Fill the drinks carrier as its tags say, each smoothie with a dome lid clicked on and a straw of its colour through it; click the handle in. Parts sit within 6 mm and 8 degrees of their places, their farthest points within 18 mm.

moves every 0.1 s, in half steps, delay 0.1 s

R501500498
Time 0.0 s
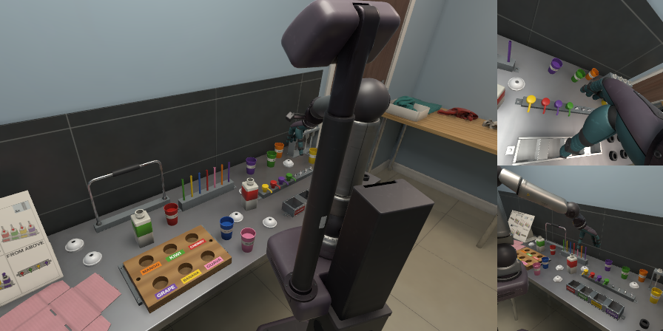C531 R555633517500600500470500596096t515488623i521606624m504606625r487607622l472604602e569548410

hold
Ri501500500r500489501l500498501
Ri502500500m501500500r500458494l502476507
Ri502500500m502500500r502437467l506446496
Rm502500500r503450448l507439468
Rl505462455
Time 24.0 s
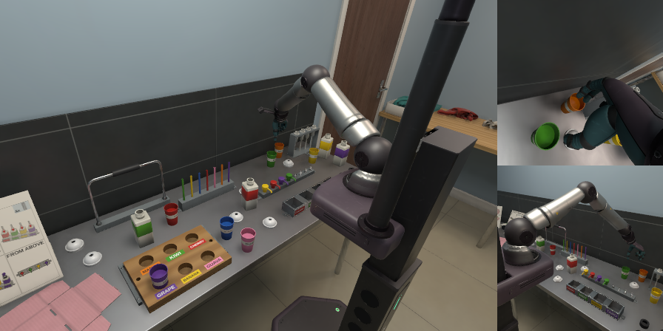C531 R548665610500600499514501599069t515505624i524589626m506588625r490540566l479539559e566567511

R538542572
R531550554
R521554539
R513550523
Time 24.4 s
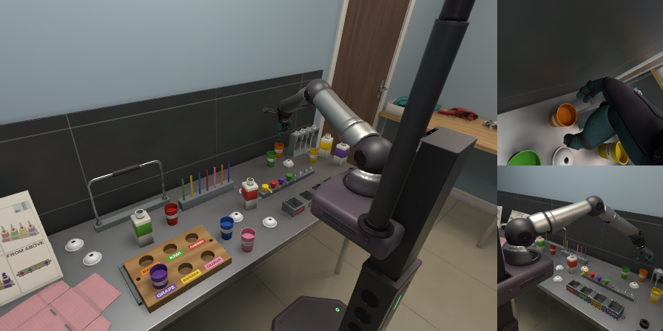C531 R554672622500600499517501599069t515505624i524589626m506588625r490540566l479539559e571581518

R505540509
hold
hold
R501500498
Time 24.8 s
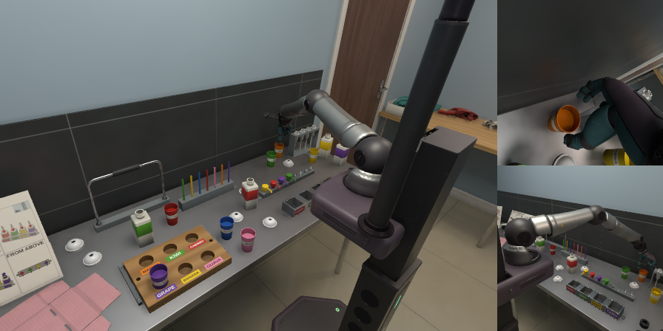C531 R555678624500600500517500599069t515505624i524589626m506588625r490540566l479539559e572587519

hold
hold
R500514497
R501532496
R501548496
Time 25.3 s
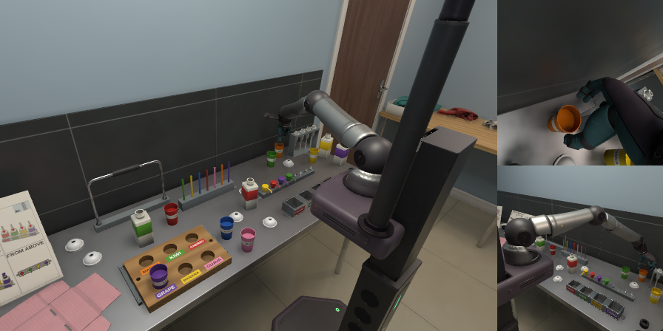C531 R555679624500600500517500599069t515505624i524589626m506588625r490540566l479539559e572588519

R501552496
R500546497
R501536496
R501522498
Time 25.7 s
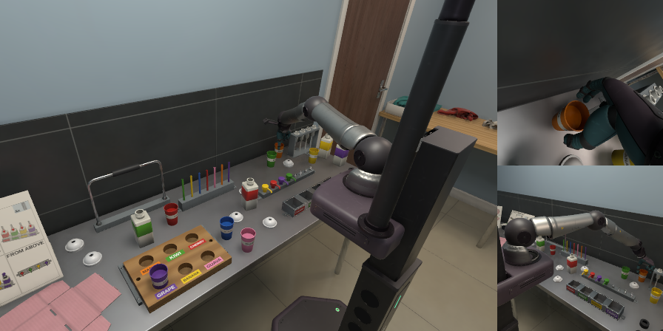C531 R555688624500600500517500599069t515505624i524589626m506588625r490540566l479539559e571595520

hold
hold
hold
hold
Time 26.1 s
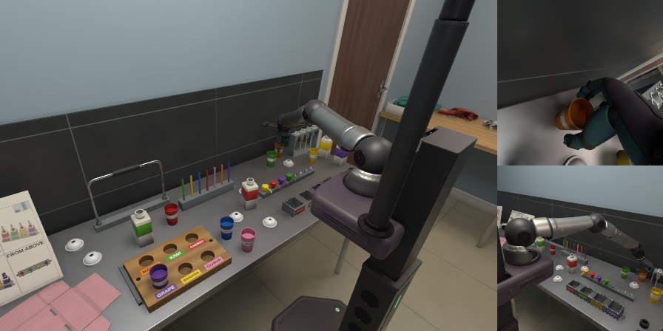C531 R555690624500600500517500599069t515505624i524589626m506588625r490540566l479539559e572597520

hold
hold
R499498494
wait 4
Rt500505500i500497500m500495500
hold
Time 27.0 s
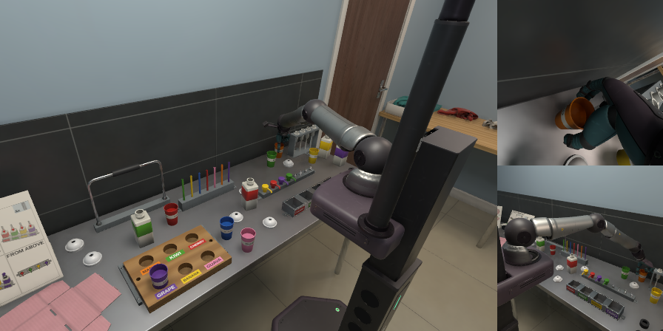C531 R555690624500600500517500599068t515505624i524589626m506588625r490540566l479539559e571596520

Rt499505500i500497500m500495500
Rt499504500i500497500m500495500
Rt500504500i500497500m500495500
Rt500504500i500497500m500495500
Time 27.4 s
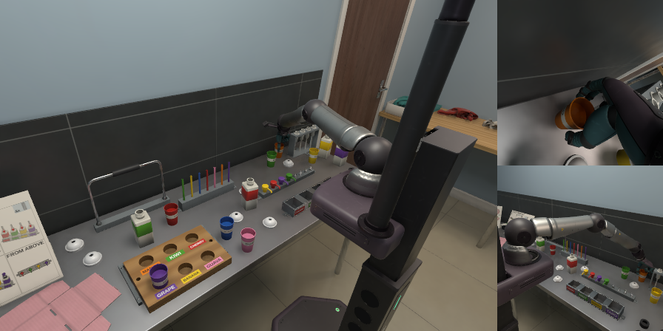C531 R555690624500600500517500599057t515511624i524584626m506581625r490540566l479539559e571596520

Rt500504500i500496500m500495500
Rt500504500i500496500m500495500
Rt500504500i500496500m500495500
Rt500499500i500494500m500500499
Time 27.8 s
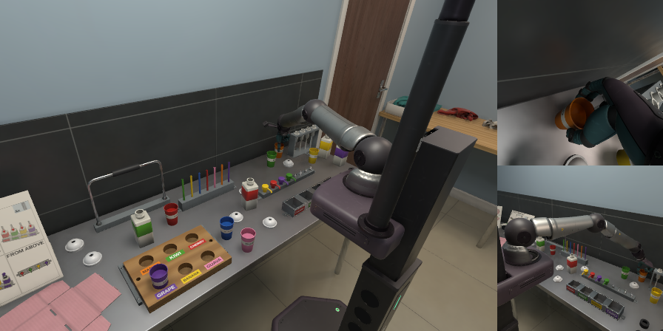C531 R555690624500600500517500599048t515515624i524580626m506576626r490540566l479539559e571596520

Ri500494500m500501500
Ri500494500
Rt500502500i500498500m500499500
Rt500508499i499498499m500497499r500500499l500500499
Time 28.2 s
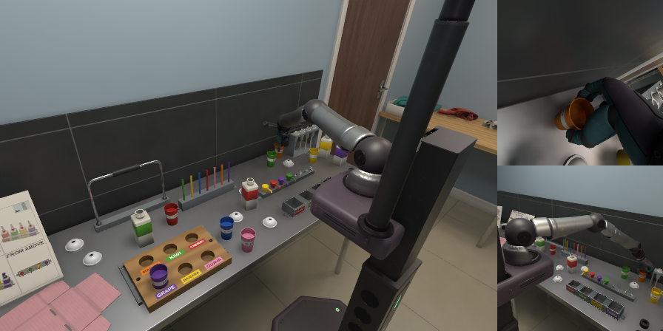C531 R555690624500600500517500599047t515513625i524574626m506576626r490540566l479539559e571596520

Rt501510499i499497499m500496499r500500497l500500497
Ri499496499
R500486497i500495499m500496499r500500497l501501497
R500466497r500500497l501501498
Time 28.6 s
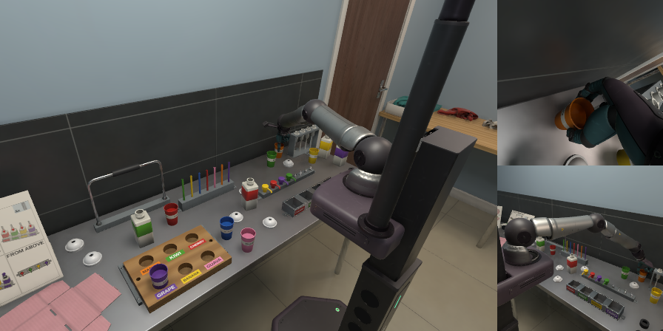C531 R555690624500600500517500599044t515515624i524575625m506575625r490540563l479539556e571596520

R500436497r500500497l501501498
R499406494
R497390490m500497500r500501497l500500498
R494386488
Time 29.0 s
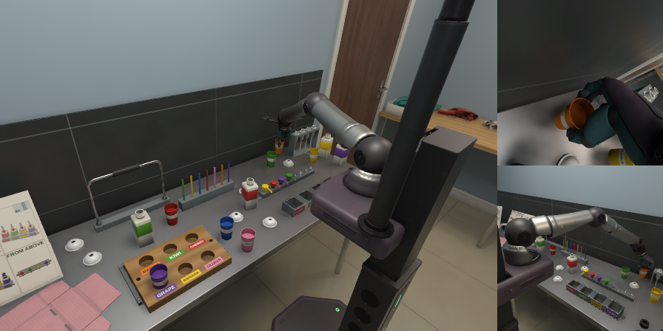C531 R554678623500600500517500599044t515515624i524575625m506575625r490540560l479540554e571585519

R490396480
R487408475m500497499r499501499l500501499
R481420465
R478428460e492430471
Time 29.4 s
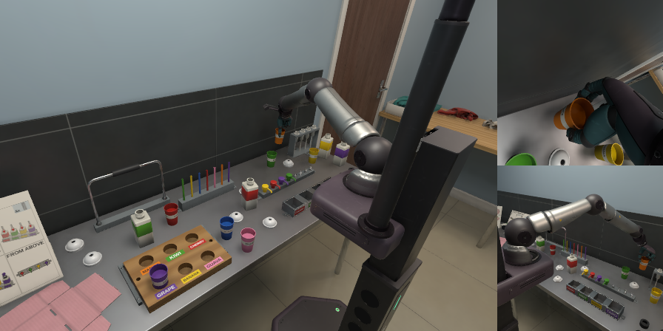C531 R552662620500600500517500599044t515515624i524575625m506575625r490541558l479541552e569571515

R472436451500498500500
R464444442500496500500
R458454433500494500500
R456464426498492499500
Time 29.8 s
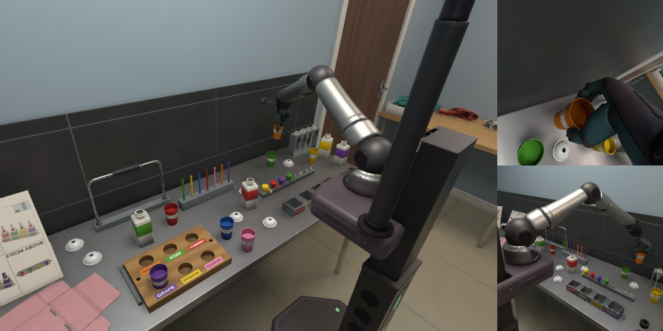C531 R547653612500600500516500599044t515515624i524575625m506575625r490541558l478541552e567559508

R453476421498490499500
R450484414500486500500
R445494404500482500500
R436500393500478500500
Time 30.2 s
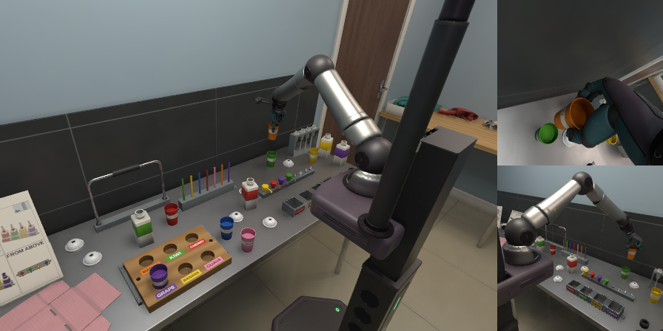C531 R539650598500600500509500600044t515515624i524575625m506575625r490541558l478541552e562550499

R429504382500474500500
R426506377500472500500
R425506374500470500500
R424508373498470499500
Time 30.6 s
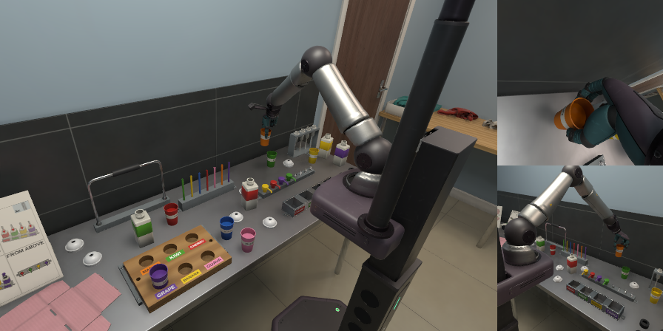C531 R526651579500600501493499600044t515515624i524575625m506575625r490541558l478541552e556542488

R424508373498468499500
R424508373497470500500
R424506373499470502500
R425508374499470502500
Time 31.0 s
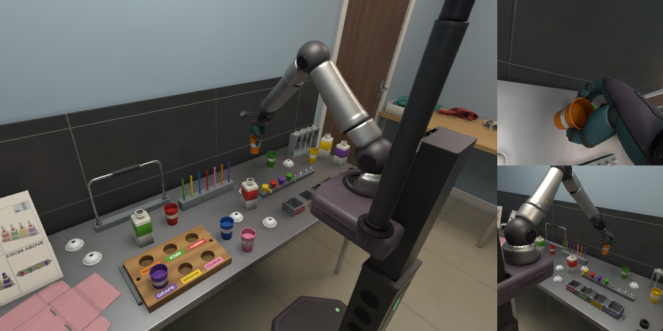C531 R513653559500600500476500597044t515515624i524575625m506575625r490541558l478541552e550538477

R424508373500470500500
R425508374500470500500
R424508373500470500500
R425506374500470500500
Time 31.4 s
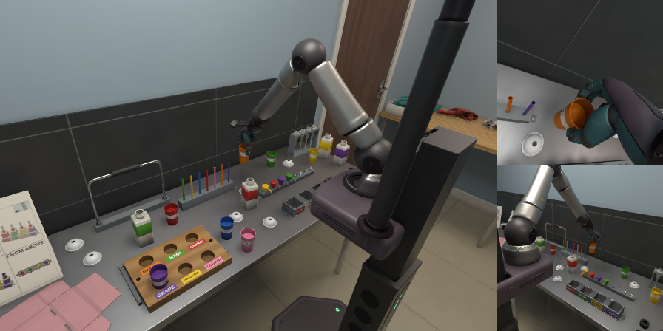C531 R500654538500600500460500592044t515515624i524575625m506575625r490541558l478541552e544536464

R425508374499468502500
R425508374497468500500
R425508374497468500500
R425508374500470500500
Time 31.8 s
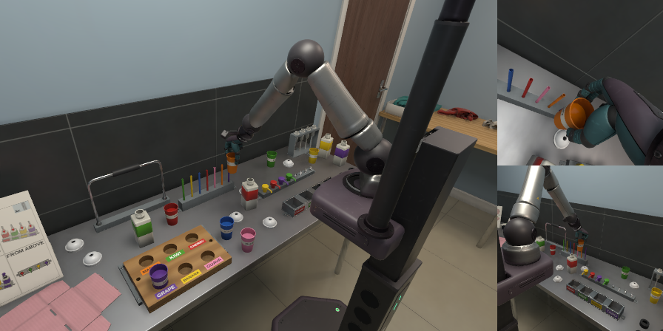C531 R487656518500600500444500583044t515515624i524575625m506575625r490541558l478541552e541535453

R425506374500470500500
R425508374500470500500
R425506374500470500500
R425506374499470502500
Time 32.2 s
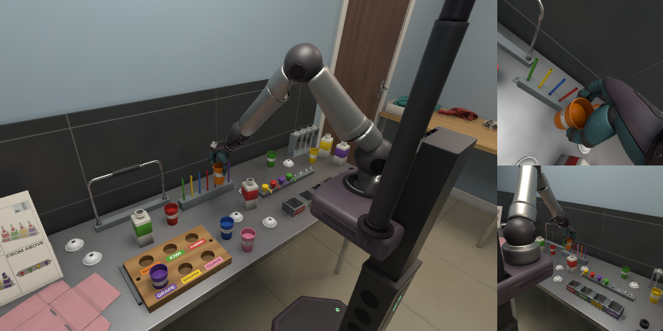C531 R475657498500600500431500573044t515515624i524575625m506575625r490541558l478541552e537537443

R425506374499470502500
R425508374499470502500
R425508374500470500500
R425508374500470500500e483520467
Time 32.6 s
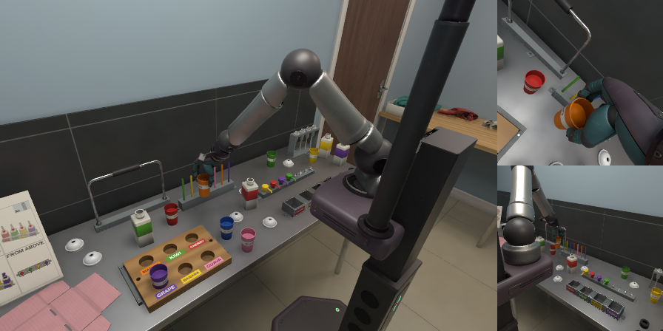C531 R462659477500600500420500560044t515515624i524575625m506575625r490541558l478541552e535539435

R425506371500470500500e482522474
R425506374499470502500
R425506374499468502500
R427506375499470502500
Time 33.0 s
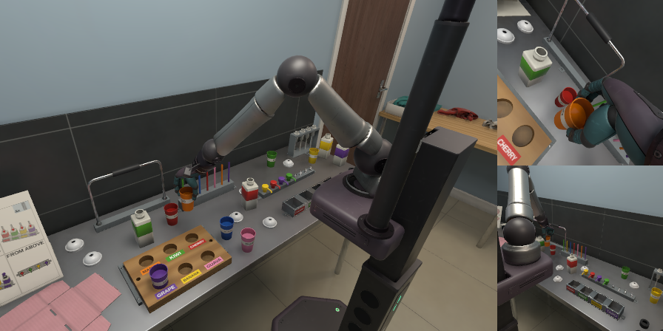C531 R449660457500600500411501545044t515515624i524575625m506575625r490541558l478541552e532543431

R425506374500472500500
R427510375500474500500
R428516381499478502500
R434522389499484502500
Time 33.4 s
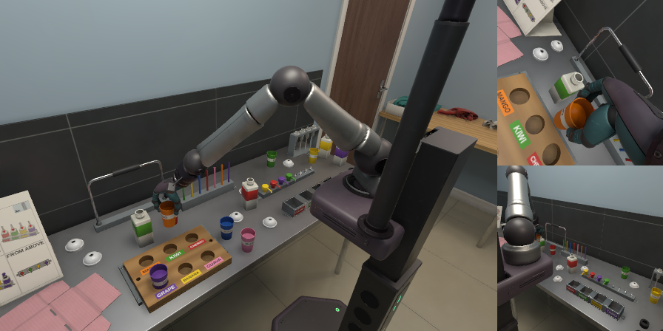C531 R436662437501600500405501531044t515515624i524575625m506575625r490541558l478541552e527549428

R441530399499488502500
R450536414
R460544431
R470552447
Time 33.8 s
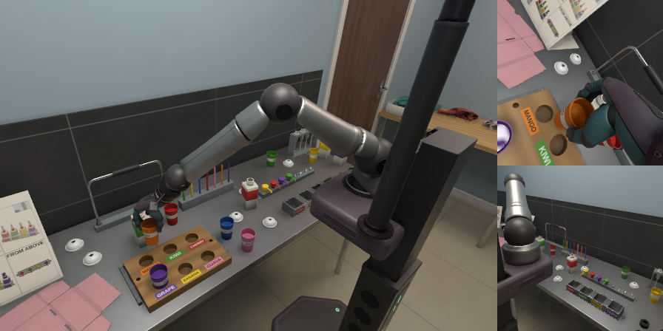C531 R426668422501600499403501526044t515515624i524575625m506575625r490541558l478541552e522560423

R480554464502498501500
R488552476
R496538489
R501522496499500502500
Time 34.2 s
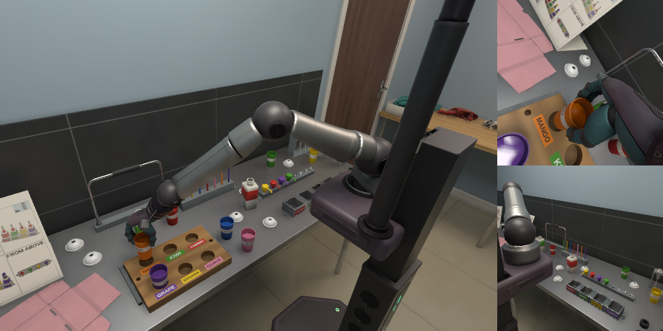C531 R423677417501600500403501525044t515515624i524575625m506575625r490541558l478541552e519568419

hold
hold
R503498500
hold
R503498500
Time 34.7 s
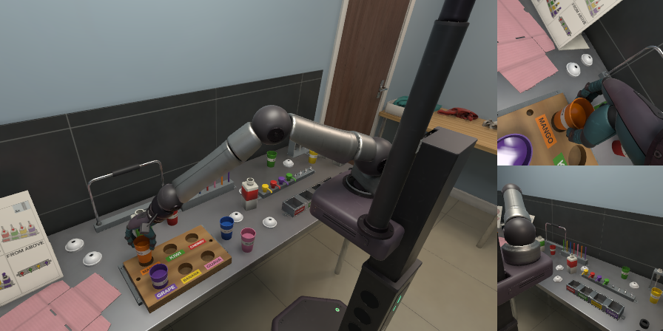C531 R423678417500600499403500525044t515515624i524575625m506575625r490541558l478541552e519569419

R501506498504500501500
R501516498507500500500
R501524498508500499500
R501530498
R500530500
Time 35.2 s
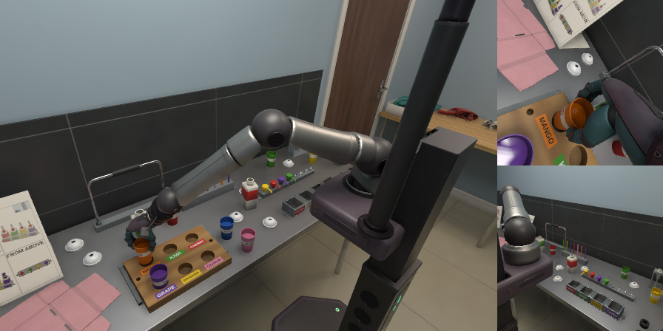C531 R423681417501600503403500526044t515515624i524575625m506575625r490541558l478541552e518573416

R503532500
R503528500
R503524500
R503514500
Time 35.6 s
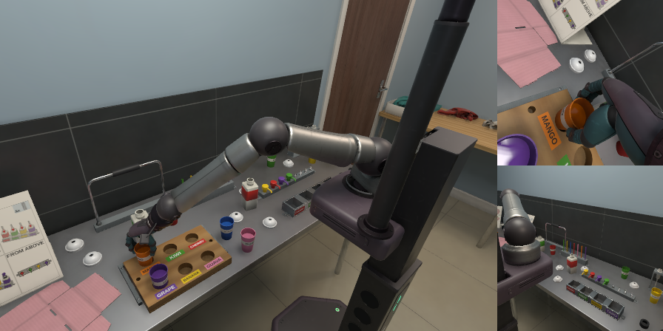C531 R423687417501600503403500525044t515515624i524575625m506575625r490541558l478541552e517577415

hold
hold
hold
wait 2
R506498502
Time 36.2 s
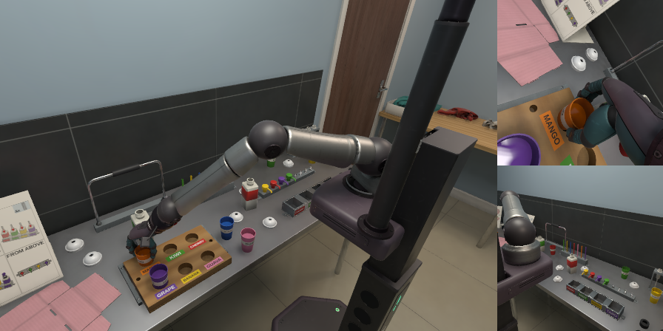C531 R423688417501600503403500525044t515515624i524575625m506574625r490541558l478541552e517578415

hold
hold
hold
hold
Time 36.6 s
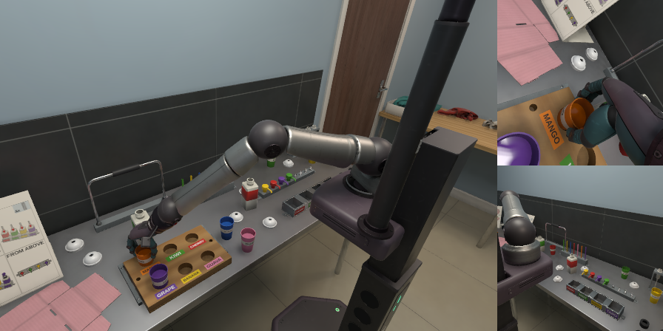C531 R423688417501600503403500525045t515515624i524575625m506575625r490541558l478541552e517578415

Rt500504500i500498500m500498500
R502496501t500501500i500499500m500499500
Rt500498500i500502500m500502500
R503490500t500496500i500504500m500504500
R503474500t500490500i500512500m500513500r500500502l500500502
R504452501t500490500i500512500m500512500r500499504l500500503
R506432505t500494500l500500503
